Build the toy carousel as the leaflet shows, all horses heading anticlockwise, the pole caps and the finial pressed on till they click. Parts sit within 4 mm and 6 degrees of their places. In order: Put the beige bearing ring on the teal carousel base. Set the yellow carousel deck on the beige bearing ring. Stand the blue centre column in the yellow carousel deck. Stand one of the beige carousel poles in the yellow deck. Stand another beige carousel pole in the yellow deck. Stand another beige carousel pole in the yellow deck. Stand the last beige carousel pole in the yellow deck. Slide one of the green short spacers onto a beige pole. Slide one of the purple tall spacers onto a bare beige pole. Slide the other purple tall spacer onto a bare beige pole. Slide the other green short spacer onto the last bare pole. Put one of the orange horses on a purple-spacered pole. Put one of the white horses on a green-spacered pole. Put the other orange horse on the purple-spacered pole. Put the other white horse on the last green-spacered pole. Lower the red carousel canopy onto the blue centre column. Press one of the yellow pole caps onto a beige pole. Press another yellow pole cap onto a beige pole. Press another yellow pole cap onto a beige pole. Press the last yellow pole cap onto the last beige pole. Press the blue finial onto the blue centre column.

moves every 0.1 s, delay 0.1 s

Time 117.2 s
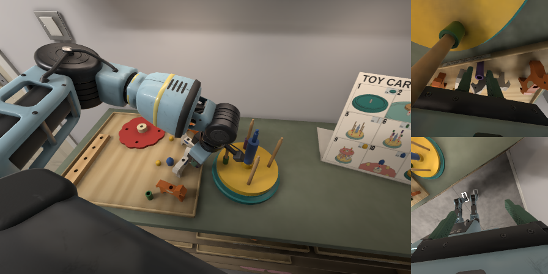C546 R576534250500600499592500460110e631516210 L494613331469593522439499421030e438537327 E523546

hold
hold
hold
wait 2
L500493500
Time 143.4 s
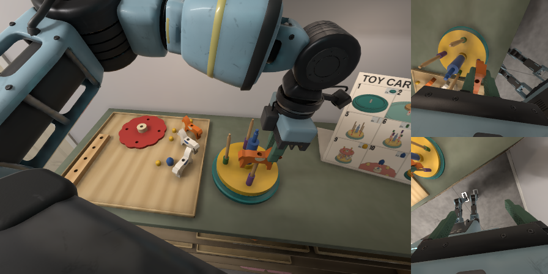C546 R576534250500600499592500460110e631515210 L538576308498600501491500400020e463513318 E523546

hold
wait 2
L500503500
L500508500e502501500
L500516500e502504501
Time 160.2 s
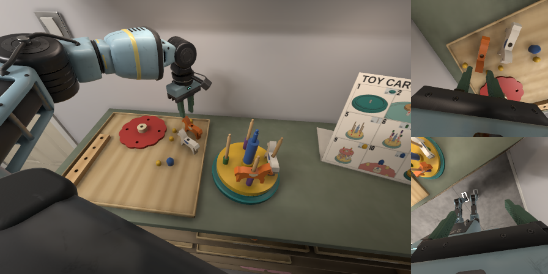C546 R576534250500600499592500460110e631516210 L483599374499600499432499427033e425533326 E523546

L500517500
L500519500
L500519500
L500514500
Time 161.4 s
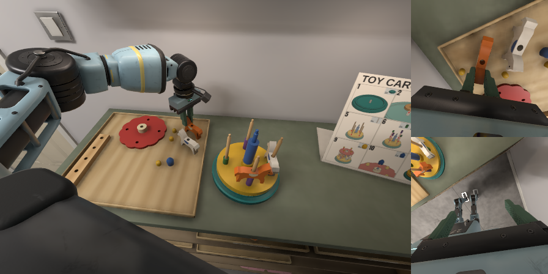C546 R576534250500600499592500460110e631516210 L483610374499600499432499427020e425539326 E523546

hold
L500493500
L500485500e499490499
L500472500e498484498
L501461499e499482498
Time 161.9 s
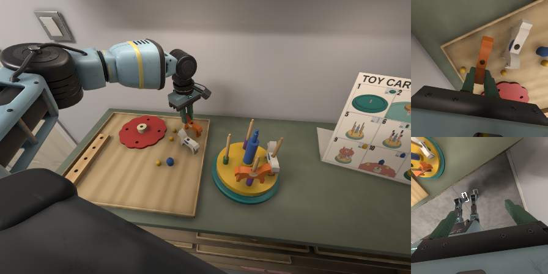C546 R576534250500600499592500460110e631515210 L483603374499600499432499427020e425535326 E523546

L505452497500498500500e501478497
L509452493500496500500e504477497
L519456488500493500500e509479497
L528464481499489500500e516482499
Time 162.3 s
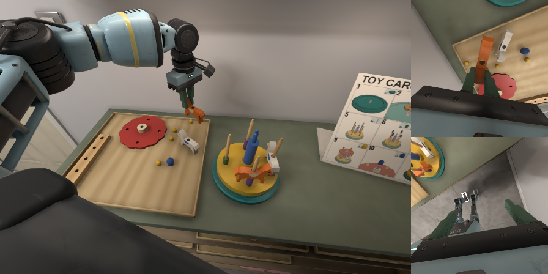C546 R576535250500600499592500460110e631516210 L488583372499600500437499422020e427526325 E523546

L537470475499485500500e522482498
L543473471500483500500e526481497
L546476469500482500500
L546476470500482500500
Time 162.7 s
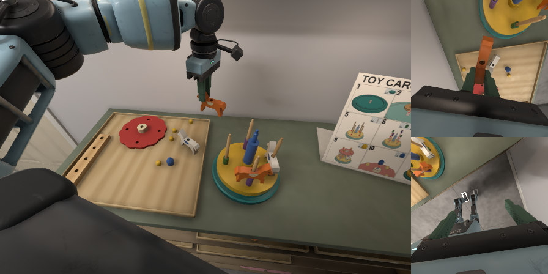C546 R576535250500600499592500460110e631516210 L505571360499600500458499409020e437518324 E523546

L545477470499482500500
L543479471500483500500e533485491
L537488475500485500500e529488491
L530499480500488500500e524496494
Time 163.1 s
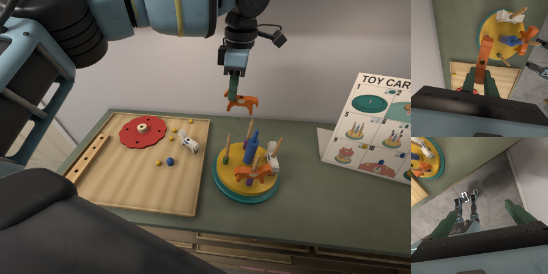C546 R576534250500600499592500460110e631516210 L523563347498600500482499402020e452512320 E523546

L520511487500492500500e515503498
L511519493500496499500e507505501
L504519497e501507503
L501514499
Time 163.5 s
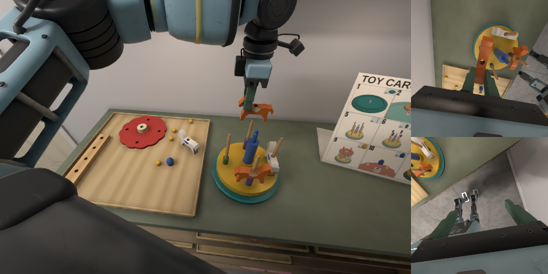C546 R576534250500600499592500460110e631516210 L529569343499600499489499401020e456514320 E523546

L500506500500500500500
hold
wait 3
L500501500
hold
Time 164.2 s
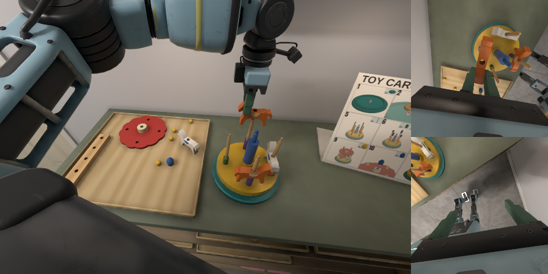C546 R576534250500600499592500460110e631516210 L529571343499600499489499401020e456515321 E523546

L500503500
L500504501500499500500
L500505501
L500505500
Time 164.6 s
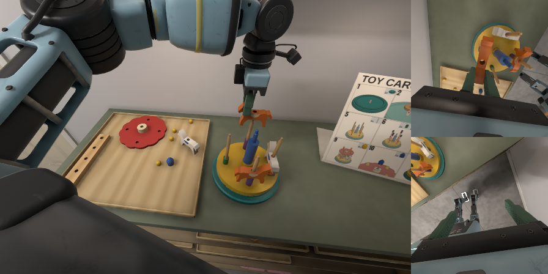C546 R576534250500600499592500460110e631516210 L529572343499600500490499400020e456516321 E523546

L500505499
L500505500
L500505500
L500505500
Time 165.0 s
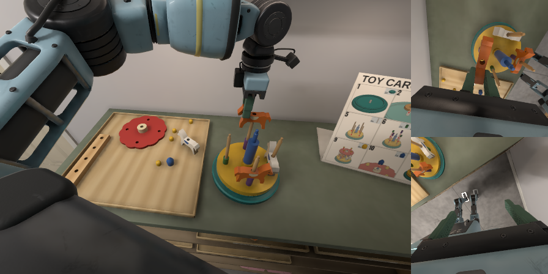C546 R576534250500600499592500460110e631516210 L529575343499600499490499400020e456517321 E523546

L500505500
L500505500
L500504500
L500503500
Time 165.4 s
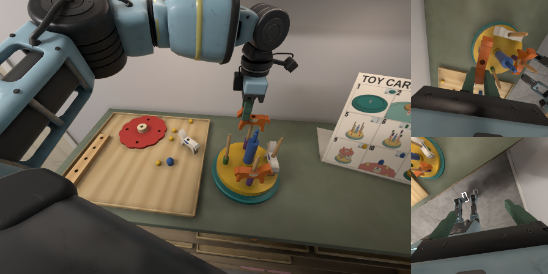C546 R576534250500600499592500460110e631516210 L529577343499600499490499401020e455518322 E523546

L500502500
hold
hold
L500504500
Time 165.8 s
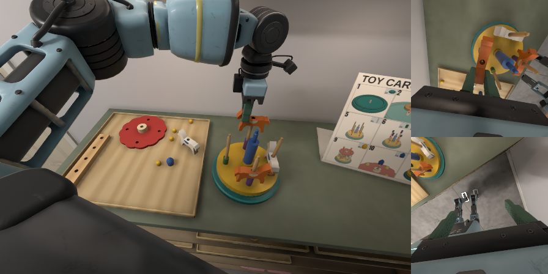C546 R576534250500600499592500460110e631516210 L529577343499600500490499401020e455518322 E523546

L500508500
L500516500
L500521500e500506502
L500526500
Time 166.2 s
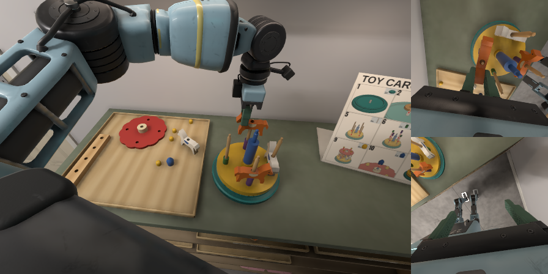C546 R576534250500600499592500460110e631516210 L529584343499600499490499401020e456521322 E523546

L500526500
L499523500
L500516501
L500509500
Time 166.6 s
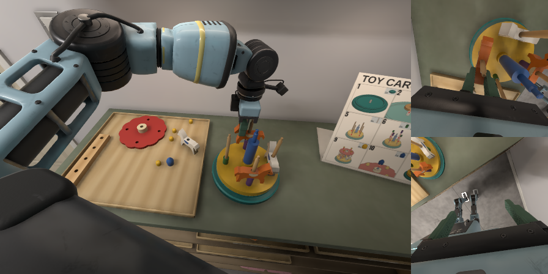C546 R576534250500600499592500460110e631515210 L529593343499600499490499401020e456525324 E523546

L500504500
L500501500
hold
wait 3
L500501500500500500515
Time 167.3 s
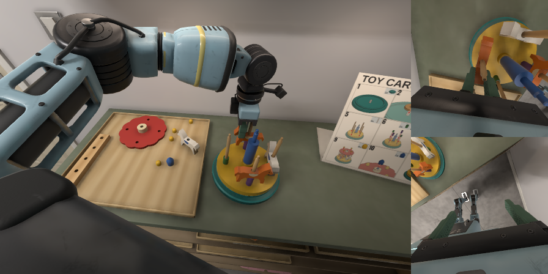C546 R576534250500600499592500460110e631516210 L529594343499600499490499401020e456526324 E523546

L500501500500500500513
hold
hold
L500496500
L500490500
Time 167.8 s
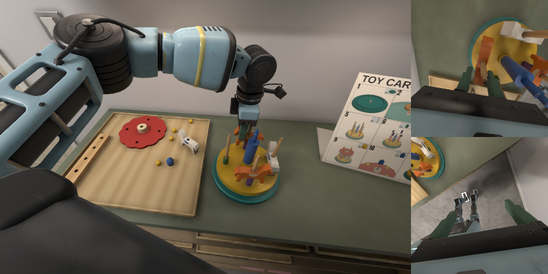C546 R576534250500600499592500460110e631516210 L529594343499600499490499401033e456526324 E523546

L499480500
L498470500e498482497
L493467502500503500500
L485472504500506500500
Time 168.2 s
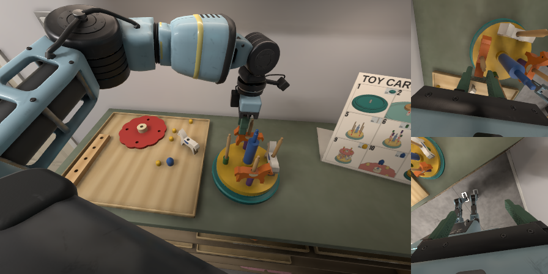C546 R576534250500600499592500460110e631515210 L528584343499600500489500401033e454520322 E523546

L474487507500510500500
L463503509500514500500
L455517511499517500500e458508505
L451523513499519501500e457510503
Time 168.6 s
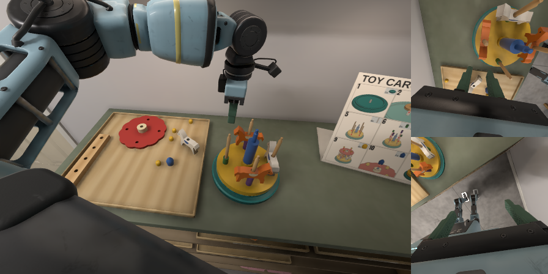C546 R576534250499600499592500460110e631515210 L515581347499600500472500404033e439520324 E523546

L450525513500519501500e457512501
L449526512500519500500e456516499
L452523511500518500500e460515497
L457521511500516500500e466511495
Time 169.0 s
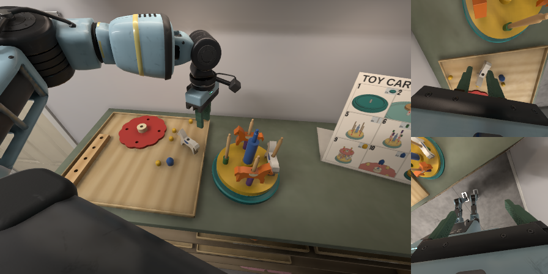C546 R576534250499600499592500460110e631515210 L494592352499600499446499416033e421526324 E523546

L467517509500513500500e474509495
L479511505500508500500
L489505503500504500500
L495502501
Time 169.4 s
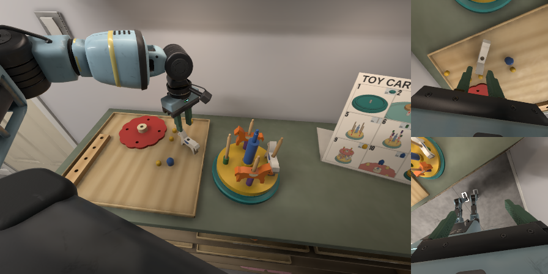C546 R576534250500600499592500460110e631516210 L481598355499600499433499426033e413529322 E523546

hold
L500500500500500501500
hold
hold
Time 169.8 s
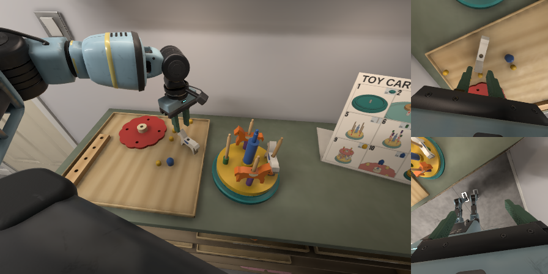C546 R576534250500600499592500460110e631516210 L481598356498600499432498426033e413530322 E523546

hold
L500503500
L500507500
L500512501
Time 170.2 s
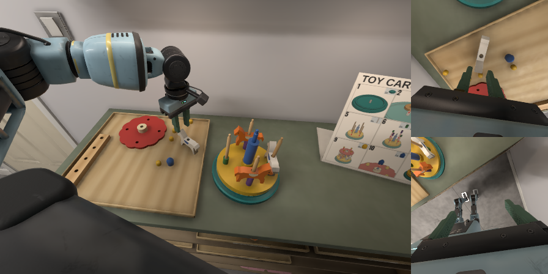C546 R576534250500600499592500460110e631516210 L480600356498600499432498426033e413530323 E523546

L501517501
L501519500
L500517500
L500513500
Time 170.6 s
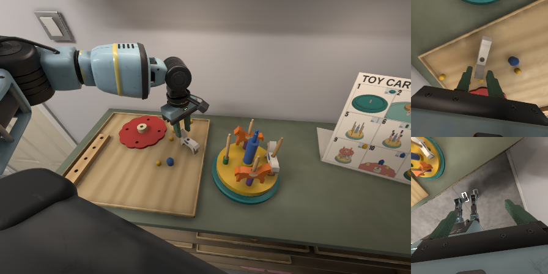C546 R576534250500600499592500460110e631516210 L481607356498600499432498426033e414534323 E523546

L500508500
L500504500
hold
hold
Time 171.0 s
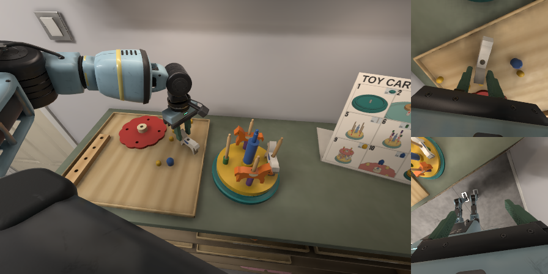C546 R576534250500600499592500460110e631516210 L481609356498600499432498426033e414535324 E523546

L499500500500500500477
hold
L500500500
hold
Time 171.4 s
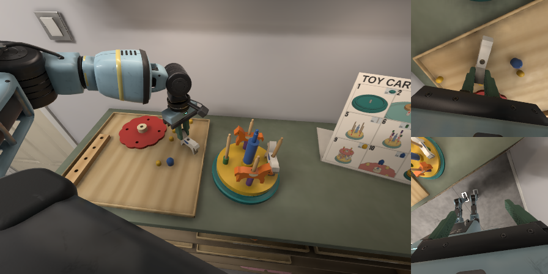C546 R576534250500600499592500460110e631516210 L481609356498600499432498426020e414535324 E523546

hold
hold
L501494500500499500500
L502487498500497500500
L505479495500491500500e502487499
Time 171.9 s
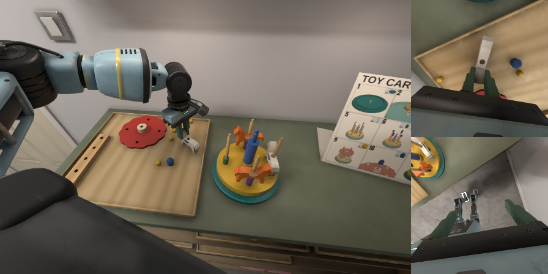C546 R576534250500600499592500460110e631516210 L481607355498600499434498425020e414534323 E523546

L508475491500484500500e504484499
L513473487500477500500e506483499
L517473484500471500500
L519474482500468500500
